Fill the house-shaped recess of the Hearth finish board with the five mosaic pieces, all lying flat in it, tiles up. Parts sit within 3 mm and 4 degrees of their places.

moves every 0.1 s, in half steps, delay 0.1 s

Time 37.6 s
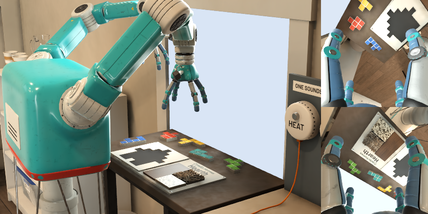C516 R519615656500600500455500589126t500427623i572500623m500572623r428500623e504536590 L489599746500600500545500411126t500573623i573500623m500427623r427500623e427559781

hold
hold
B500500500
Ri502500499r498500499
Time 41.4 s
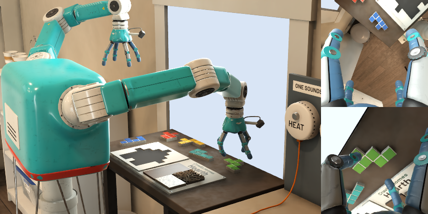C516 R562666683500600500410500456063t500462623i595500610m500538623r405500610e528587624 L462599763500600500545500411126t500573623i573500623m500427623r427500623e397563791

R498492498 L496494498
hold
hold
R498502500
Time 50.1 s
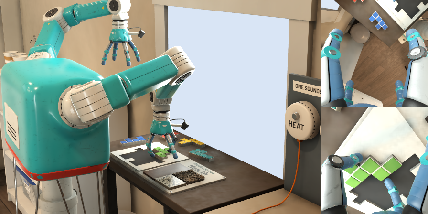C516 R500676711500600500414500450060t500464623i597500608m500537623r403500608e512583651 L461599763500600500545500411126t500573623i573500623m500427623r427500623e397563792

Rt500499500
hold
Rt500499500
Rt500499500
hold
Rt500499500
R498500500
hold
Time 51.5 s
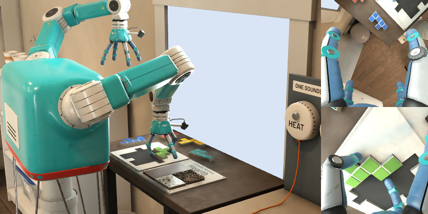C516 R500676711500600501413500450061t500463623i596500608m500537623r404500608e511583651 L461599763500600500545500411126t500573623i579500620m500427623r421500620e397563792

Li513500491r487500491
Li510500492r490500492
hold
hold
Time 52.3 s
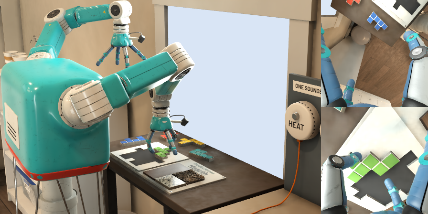C516 R501669710500600500413500451062t500462624i596500608m500537623r404500608e511578649 L463607762499600500526500403122t500568623i596500608m500432623r404500608e399565792

R518428460500508500500 L512586484500562498500t500499500m500501500e518528510
R528432442498510500500 L514588484500562498500t500493502i498500502m500512503r502500502e522532510
R534442430498510500500 L512588486500560500500t500499500i501500500m500501500r500500501e524534510
R536452422500510500500 L510588486500562500500t500494502i499500501m500511502r501500501e526536508
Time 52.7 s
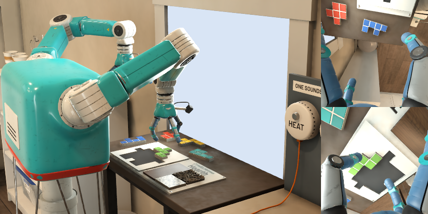C516 R505656701500600500410500456061t500463623i596500608m500537623r404500608e514568641 L466624759500600500485500401113t500564624i596500609m500438625r404500609e402570794

R540460420500510500500 L510586488500562500500t500485501i496500503m500524500r504500503e526538508
R540468416500510500500 L510588488500562500500t500498500i499500500m500502500r500500499e530540506
R542472416500508500500 L510588488500562500500t500505498i503500497m500490498r497500497
R542474414498510500500 L510586488500560500500i503500497r496500497
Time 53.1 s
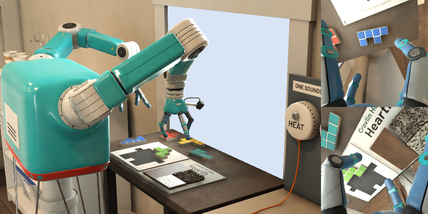C516 R514649683500600501407500463061t500463623i596500608m500537623r404500608e519560623 L469644757499600500442500419092t500556625i591500613m500450626r409500613e408578796

R542478414498510500500 L508582490498558498500
R540480414500510500500 L506576492498554498500i503500497r497500497
R540482414500510500500 L504558494500542500500m500499499r498500498
R542482414498510500500 L502540494502530500500i504500497
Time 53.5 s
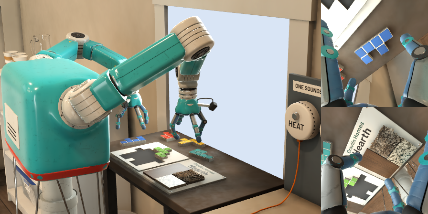C516 R524644665500600501405500470061t500463623i596500608m500537623r404500608e522556603 L471662755500600500414499450114t500564623i591500613m500436624r405500610e414588796

R540484418498508500500e490496422 L500522496500516500500
R536486426500508500500e488498430
R526488442500506500500 Li503500497
R520492456498504500500 Li503500497
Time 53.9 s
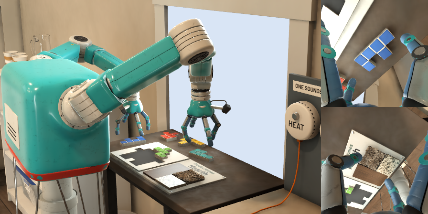C516 R532642648500600501403500477061t500463623i596500608m500537623r404500608e520556585 L471666754499600500409499459115t500564623i594500611m500436623r404500609e416592796

R512496476
hold
hold
hold
L498520494
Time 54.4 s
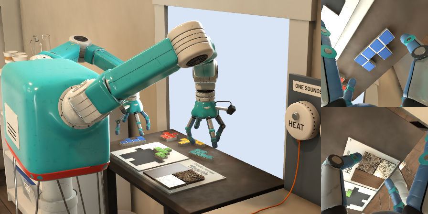C516 R534641643499600500403499477061t500463623i596500608m500537623r404500608e519556580 L471666754499600500409499459115t500564623i594500611m500436623r404500609e416591796

R498496500 L496542492500500498500e514518496
L496544494e512522498
L498532498e508518498
L498518498
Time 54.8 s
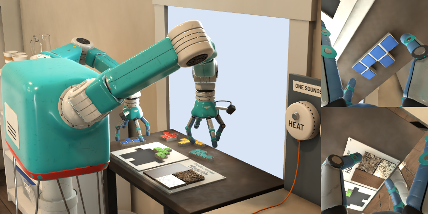C516 R534641643500600500403500478061t500463623i596500608m500537623r404500608e519556580 L471673753500600500409500458115t500564623i594500611m500436623r404500609e418594796

hold
hold
hold
Lt500491500m500509500
Lt500488500m500512500
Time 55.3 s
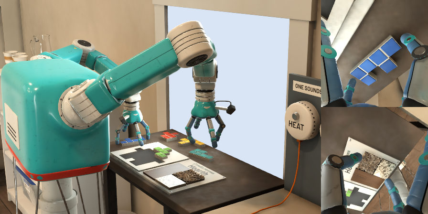C516 R534641643500600500403500478061t500463623i596500608m500537623r404500608e519556580 L471676753500600500409500458112t500563623i594500611m500437623r404500609e418596796

Lt500489500m500512500
Lt500501500m500501500
Lt500495501i502500499m500516501r501500501
Lt500483501i499500501m500532498r505500504
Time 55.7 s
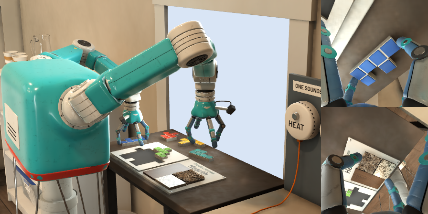C516 R534641643500600500403499478061t500463623i596500608m500537623r404500608e519556580 L471676753500600500409500458100t500557623i594500611m500444623r404500609e418596796

Lt500472498i496500503m500544492
Lt500471498i495500504m500540492r505500504
Lt500467495i495500504m500542489r505500504
Li495500504r505500504
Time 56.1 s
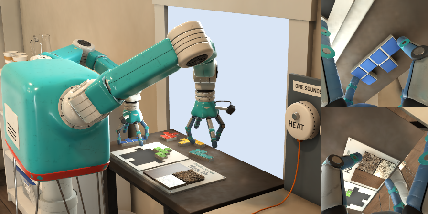C516 R534641643500600500403499478061t500463623i596500608m500537623r404500608e519556580 L471676753500600500409500458097t500557624i590500613m500447624r409500613e418596796

Li494500504r506500504
Lt500470496i496500503m500543489r506500504
Lm500544489r506500504
Li506500495r491500493
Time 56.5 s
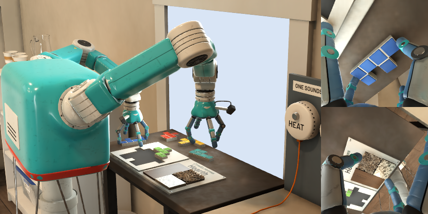C516 R534641643500600500403499478061t500463623i596500608m500537623r404500608e519556580 L471676753500600500409500458096t500556623i586500617m500446623r415500617e418596796

Li505500496r490500493
Li505500496r491500493
Li505500496r492500493
hold
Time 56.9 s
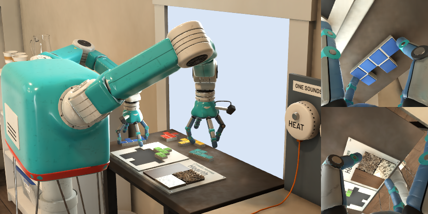C516 R534641643500600500403499478061t500463623i596500608m500537623r404500608e519556580 L471676753500600500409500458096t500556623i588500615m500446623r407500612e418596796

Li505500496r495500495
Li505500496
hold
hold
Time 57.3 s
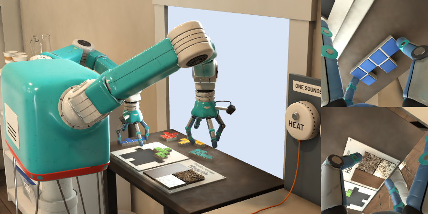C516 R534641643500600500403499478061t500463623i596500608m500537623r404500608e519556580 L471676753500600500409500458096t500556623i592500613m500446623r403500607e418596796

hold
L498484500
L500470498502496500500
L506458486502480500500
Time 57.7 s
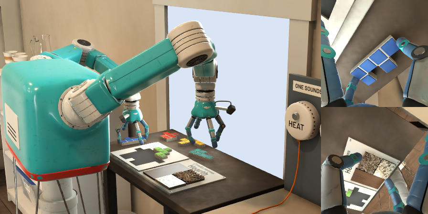C516 R534641643500600500403499478061t500463623i596500608m500537623r404500608e519556580 L471674753500600500409500458096t500556623i594500611m500446623r403500607e418595796

L510454470500460500500
L520460452500446500500
L526468438500440500500
L530476430500438500500
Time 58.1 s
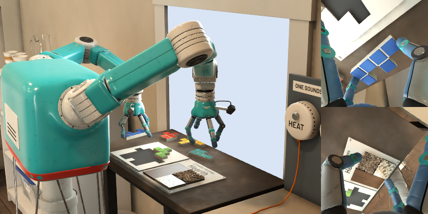C516 R534641643500600500403500478061t500463623i596500608m500537623r404500608e519556580 L475665744500600500431500428096t500556623i594500611m500446623r403500607e425592793

L530482430500436498500
L528486428500436498500e564496460
L530490428500436498500e564500458
L530494428500436500500e562508456
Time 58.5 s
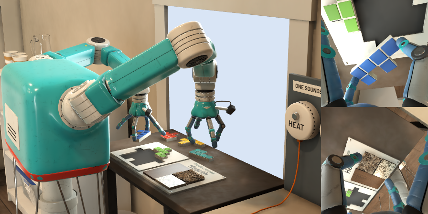C516 R534641643500600500403499478061t500463623i596500608m500537623r404500608e519556580 L482663728500600501472501404096t500556623i594500611m500446623r403500607e439592784

L530496428500436498500e560506450
L528502428500436498500
L530502428500438498500
L528506432500440498500
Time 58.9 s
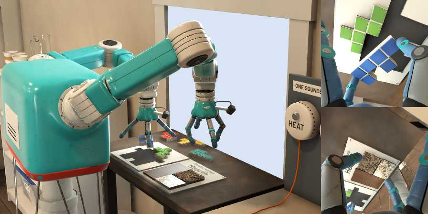C516 R534641643500600500403499478061t500463623i596500608m500537623r404500608e519556580 L488663714500600501514501401096t500556623i594500611m500446623r403500607e449594776

L524510440500446498500
L516514456500456500500
L510516472500468500500
L504510486500484498500
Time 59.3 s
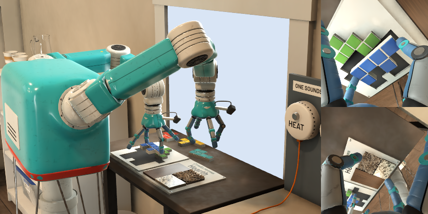C516 R534641643500600500403499478061t500463623i596500608m500537623r404500608e519556580 L493666703500600501549501413096t500556623i594500611m500446623r403500607e458597765

L500502496
hold
L498496500500500500500
L498498498
L492502496
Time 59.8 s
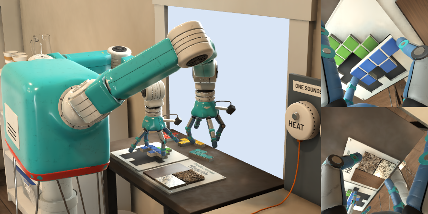C516 R534641643500600500403499478061t500463623i596500608m500537623r404500608e519556580 L493667702500600501553501415096t500556623i594500611m500446623r403500607e459598764

L486506496
L490504498
L496500498
hold
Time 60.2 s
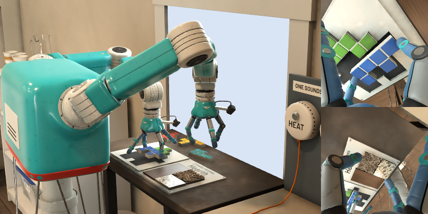C516 R534641643500600500403499478061t500463623i596500608m500537623r404500608e519556580 L491669702500600501553500415096t500556623i594500611m500446623r403500607e459599764

hold
hold
L498498500
L498500500500498500500
L498502500
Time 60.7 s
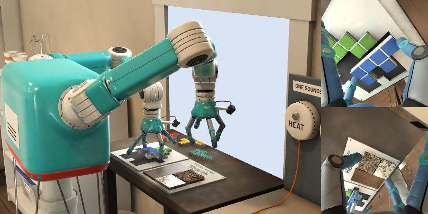C516 R534641643500600500403499478061t500463623i596500608m500537623r404500608e519556580 L491669701500600501553501415096t500556623i594500611m500446623r403500607e459599764

L498504500
L498506498
L498508498
L500508500
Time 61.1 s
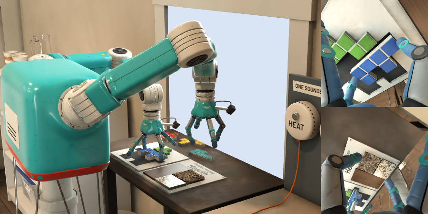C516 R534641643500600500403499478061t500463623i596500608m500537623r404500608e519556580 L491671701500600501554501416096t500556623i594500611m500446623r403500607e459600764

L500508500
L498508500
L498506498
L498504498
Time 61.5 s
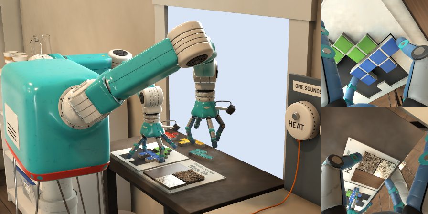C516 R534641643500600500403499478061t500463623i596500608m500537623r404500608e519556580 L491673701500600501554501416096t500556623i594500611m500446623r403500607e459602763

L498502500
L498500500
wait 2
Lt500483500i503500498m500526498
Lt500498500i501500500m500503500r499500500
Lt500501500m500499500r501500500
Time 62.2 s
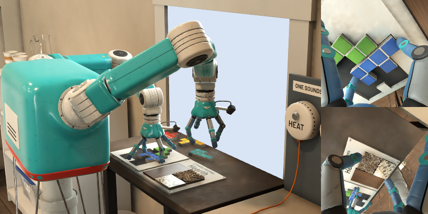C516 R534641643500600500403499478061t500463623i596500608m500537623r404500608e519556580 L491674701500600500554500416097t500556623i594500610m500446623r403500607e459602764

Lt500502500i499500501m500497500r501500500
Lt500503500m500497500
Lt500507500i501500500m500493500r499500499
Li501500499m500493500r499500500
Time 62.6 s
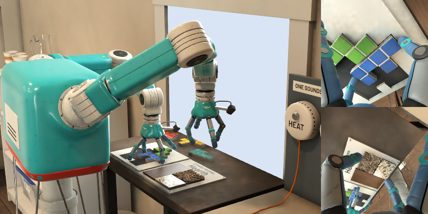C516 R534641643500600500403499478061t500463623i596500608m500537623r404500608e519556580 L491674701500600501554500416103t500559623i594500610m500443623r406500609e459602763

Lt500503500m500495500r500500501
Li502500498r500500501
Li503500497r499500500
Lt500499500
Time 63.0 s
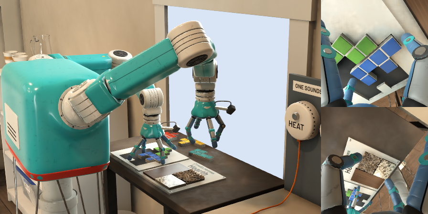C516 R534641643500600500403499478061t500463623i596500608m500537623r404500608e519556580 L491674701500600501554501416114t500564623i594500611m500437623r405500609e459602763

hold
hold
L498480498t500492500m500507500
L500462502500504500500t500488500m500511500
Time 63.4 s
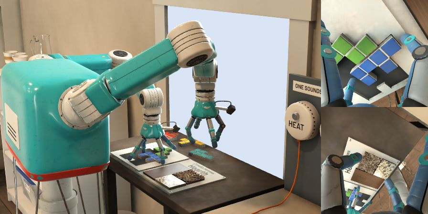C516 R534641643500600500403499478061t500463623i596500608m500537623r404500608e519556580 L491674701500600501554501416113t500564623i594500611m500437623r404500609e459602763

L510450514498522500500t500490500i502500498m500507500
L522450530498542502500t500495501m500509501r501500500
L538458550500556502500t500504500m500502500r499500499
L550466564500564500500t500502500m500503500
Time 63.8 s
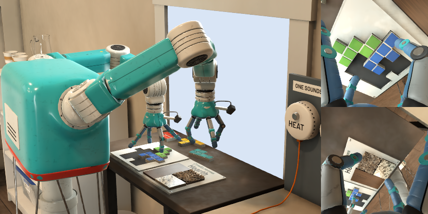C516 R534641643500600500403500478061t500463623i596500608m500537623r404500608e519556580 L496663708500600500529500404092t500554624i593500611m500448624r406500611e457596767

L554476572500568500500t500499499i503500497
L554486574500570500500t500496500m500500499
L554492574500570500500t500488500i502500498m500517499r500500499
L556496574500568500500t500498500i503500497m500500499r498500498
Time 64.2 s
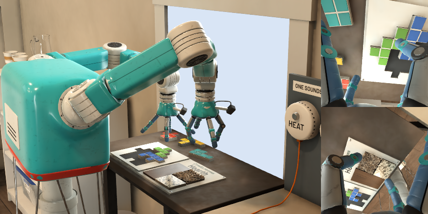C516 R534641643500600500403500478061t500463623i596500608m500537623r404500608e519556580 L509660724500600500478499403087t500551623i593500612m500451623r406500610e454595770

L556500576500568500500i502500498m500498500
L554504574500568500500i502500498
L550508568500566500500
L546512560502560498500i504500496r497500497
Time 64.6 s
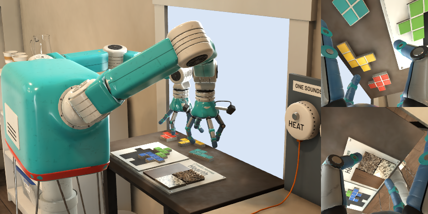C516 R534641643500600500403500478061t500463623i596500608m500537623r404500608e519556580 L521661740499600499434499425088t500551623i591500613m500450623r406500610e455598769

L534516546502548498500
L522518530500536500500
L510510516500520500500r497500497
hold
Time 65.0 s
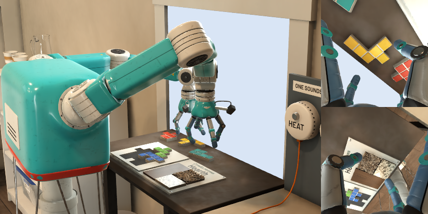C516 R534641643500600500403499478061t500463623i596500608m500537623r404500608e519556580 L526665747499600499416499445088t500551623i592500612m500449623r406500610e457601767

hold
hold
L496506496
L494518492502498498500
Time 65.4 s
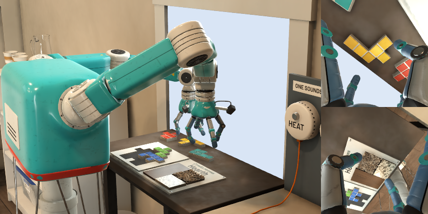C516 R534641643500600500403499478061t500463623i596500608m500537623r404500608e519556580 L526665747500600500416500446088t500551623i592500612m500449623r406500610e457601766

L494530492
L496536494
L498536496
L498530498
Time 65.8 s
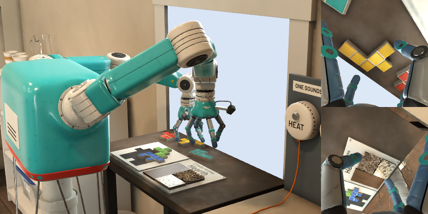C516 R534641643500600500403499478061t500463623i596500608m500537623r404500608e519556580 L526673746500600500416500445088t500551623i592500612m500449623r406500610e457606766

L498516498
hold
L498498500
hold
Lt500496500m500504500r498500498
Lt500488500m500512500
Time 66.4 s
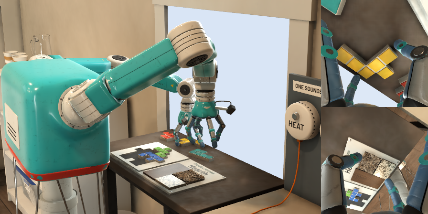C516 R534641643500600500403499478061t500463623i596500608m500537623r404500608e519556580 L526676746500600500416500445088t500551623i592500612m500449623r406500610e457607765

hold
Lt500491500m500510500
Lt500497499m500506499
Lt500486497i502500498m500522495r500500499
Lt500476493i499500500m500536488r502500502
